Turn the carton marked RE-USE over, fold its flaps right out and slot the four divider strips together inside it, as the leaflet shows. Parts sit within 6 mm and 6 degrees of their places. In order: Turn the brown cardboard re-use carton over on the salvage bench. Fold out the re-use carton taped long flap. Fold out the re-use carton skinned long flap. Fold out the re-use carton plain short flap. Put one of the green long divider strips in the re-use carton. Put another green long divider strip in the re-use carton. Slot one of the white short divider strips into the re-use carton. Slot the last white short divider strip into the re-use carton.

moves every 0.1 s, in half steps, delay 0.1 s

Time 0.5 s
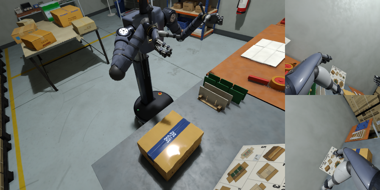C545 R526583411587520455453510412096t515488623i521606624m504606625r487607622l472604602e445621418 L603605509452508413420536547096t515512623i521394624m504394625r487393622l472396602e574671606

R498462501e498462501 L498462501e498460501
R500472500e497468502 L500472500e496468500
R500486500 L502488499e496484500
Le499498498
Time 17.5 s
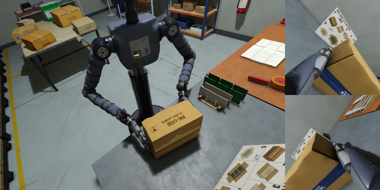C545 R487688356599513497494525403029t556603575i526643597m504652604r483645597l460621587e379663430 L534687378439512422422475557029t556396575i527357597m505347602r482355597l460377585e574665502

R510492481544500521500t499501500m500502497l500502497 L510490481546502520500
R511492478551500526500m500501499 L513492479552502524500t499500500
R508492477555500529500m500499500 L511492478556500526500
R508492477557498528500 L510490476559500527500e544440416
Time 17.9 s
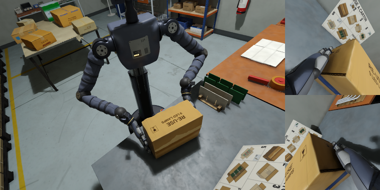C545 R489686352596529504487555418030t556604574i526643597m504655600r483645597l461620589e378655413 L536686374436529429428445543029t556396574i527357597m505347602r482355597l460377585e590653487

R510492476560498529500m500499501 L511490475561502528500
R513490474561498532500 L512488473564502528500
R514490472564498533500 L513488470566502532500
R515492469567500534500 L512488468567502534500
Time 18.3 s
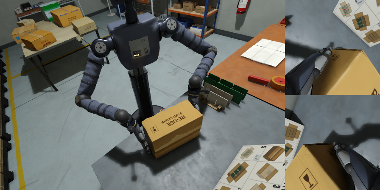C545 R490685348589542518474579445030t555604574i526643597m504654601r483645597l461620588e388648395 L538685371429543443440421515029t555396574i527357597m505347602r482355597l460377585e596642469

R516492471566500532500 L509488467566502532500
R518494474562498529500 L507490468562500529500
R519494485548498524500 L498492471548500524500
R524496498527498515500 L484494479527502515500
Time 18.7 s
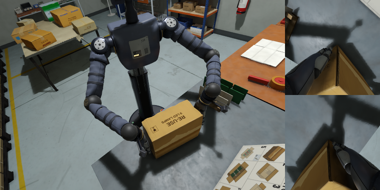C545 R493684343578547542453588489030t555604574i526643597m504654602r483645597l461620588e412641380 L541683365418547467461412472029t555396574i527357597m505347602r482355597l460377585e590637449

R523498508511500508500 L480496488512500505500
R515498510 L483498494
R508500507 L488498495t499500500
Rl499502497
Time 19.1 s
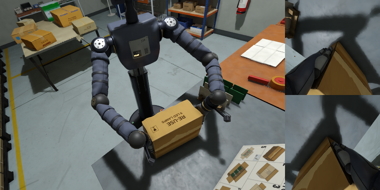C545 R497683342573545551445583505029t555604574i526643597m504654602r483645597l461621588e422638377 L538682362414545476469417455029t555396574i527357597m505347602r482355597l460377585e585637441

Rl499502496
Rl499502496 Lt501500501m499500500
R510500506499498498500l499502495 Lt502501501
R508494507496498497500 L490494499495504498500t501500501r500500501
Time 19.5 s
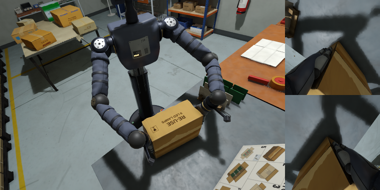C545 R497683342574545550445583506029t555604574i526643597m504654602r483645597l461621587e422638377 L538682362414545476469416455029t554396574i527357597m505347602r483355597l460377585e585637441

R507486508491498496500t501500500l499501497 L493484499491504496500t501501501
R507476508483498491500l500501500 L491474500483502494500t502501500
R508468509474498487500l500499503 L492466502474502490500
R508466514469500485500t501499501l500499502 L493466504469504485500r500501500
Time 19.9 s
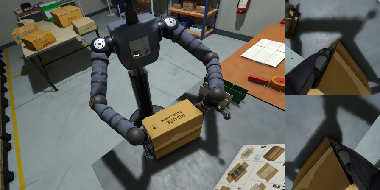C545 R497680342575546547448585500029t556604574i526643597m504654602r483645597l460624583e418639378 L538680362415546473466415460029t555396575i527357597m504346601r483354597l460377585e587636443

R507470517469500485500l500499501 L491468505469504485500
R506476515469500485500 L491474505467504486500t500500501r499500500
R508482514468500484500 L491480505467504486500r499501501l500500501
R506486515466498485500 L491484505467502486500t500500501r499501501
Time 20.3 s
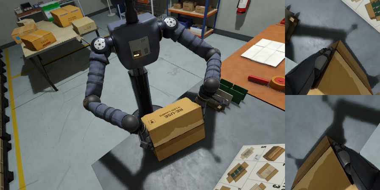C545 R497674344581547535457588481030t557604574i526643597m504654602r483645597l460623585e407641381 L539673363420548464456412481030t556396574i527357596m504346601r483355596l460377584e593635451

R504488516467498486500t500500501 L491488505467502486500m500501501r500501501
R504492516469500485500 L492490507467504486500t502501500
R507498517469500485500 L492496507467504486500r501501502
R507502517467500486500 L492500507467504486500t501501500m501501501
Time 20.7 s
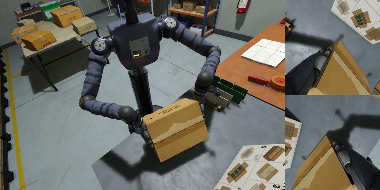C545 R497671345586546524466585460030t556604574i526643597m504654602r483645597l460623585e398644387 L539671364424546453447415503030t556396574i527356596m504346601r482355597l460377585e596636459

R506506515466500485500t499500501 L491504508468504488500t500500501
R507510517466500485500 L491508508466502489500m500501502
R505514518467500486500 L491512508465502487500t500500501r499500500l500499499
R507516517467500486500t501499500 L492516507465504487500
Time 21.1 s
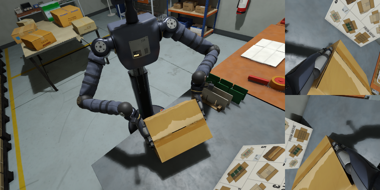C545 R497673347590541513473577443030t555604575i526643597m504654602r483645597l460623585e390649394 L539672365428542445440423521030t556396574i527356596m505347601r483355597l460377585e598639468

R507522517467500486500 L491520505467504486500m500501501l500501500
R507526517467500486500 L491524505467502486500t502501500m500500499r500501501
R506530515467500486500t501499501 L491528508465502487500t502501500m500500499
R506534515467500486500t500500501 L491534508465504487500t501501500m500501501
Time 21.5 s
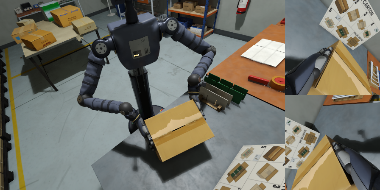C545 R497678349594533502480562424030t555604574i526643597m504654602r483645597l460623585e386654404 L540677366431533436432439541029t555396575i527357597m504347602r482355597l460378585e596645476

R507538517465502487500 L492538507465504487500m500500501
R509542516465502487500t500500501 L493542504466502489500m500501501
R508548514467500486500t502499500 L491546505466502489500t500500501m500501501l500501501
R507548512471500489500 L491544505471502489500m500499499
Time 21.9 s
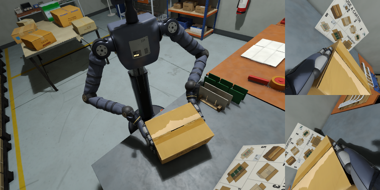C545 R498686351597523494484543411029t554605574i526643597m504654602r483645597l460623585e387663418 L540686367433523430428457555030t555396574i527357596m504346601r482355597l460377584e587656487

R507538512480500493500i501501499 L490536503482502492500m500501501l500501501
R508522509489500497500t500499501 L490522503491502496500t502501500
R507510505t500499501i500499500 L489510501m500501501l500500501
Ri500499500r500500499 Lt503501500
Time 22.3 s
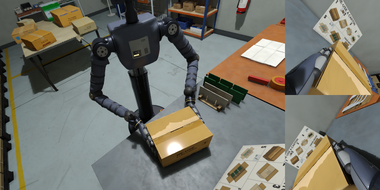C545 R498694352598516491486530406030t556604574i527645596m504654601r483645597l460623585e392670428 L541694368433516427427470561029t554396575i527357597m504347602r482355598l460378585e575665493

Ri500499500r500499500 Ll500499500
R506498506i500500501 L490496499
R503498505 L493498499
R499498503 L498498501l500500499
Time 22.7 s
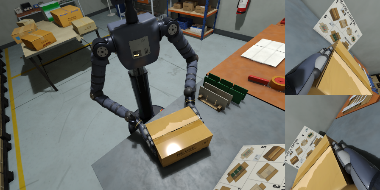C545 R498695352598516491486530406030t556603574i527644596m504654601r483645597l460623585e392670429 L540694368433516427426470561030t557397574i527357597m504346602r482355598l460377585e574666494

R493494499500500500500i499500500 L504494503500500500500l500499499
R485488494504500503500i500499500 L512490505504500503500l500500499e516488505
R482470487515500506500 L522472502516500507500l500501500e561456486
R481440483529500511500t499501500 L527446499535500513500t498499500l500501501e613406455
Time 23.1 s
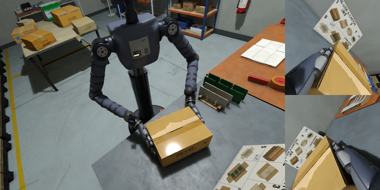C545 R496694351598517491486531406031t556603575i527644597m504654602r483644597l460623585e390669427 L542693369433516428427468561030t557397575i527357597m504346602r482355598l460376584e576665494

R482424480539498517500 L531434499547504515500
R480420481544496521500 L535438501549508509500
R479424487537490525500 L534446504541516500500
R477444497511474528500t501500500 L531468510522536481500
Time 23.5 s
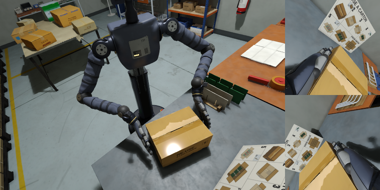C545 R492679347596529498481554418030t556604575i527643597m504654602r483644597l460623585e380653408 L548681368430531436432445548029t556396575i527357597m504346602r482355598l460377585e599641483

R476470502487458530500 L533490514504552466500t501500500
R475488505471448530500 L535500513494558457500
R477496508462442530500t497501500 L532504512491560455500
R478500510460440531500 L529508511491560455500t497499500
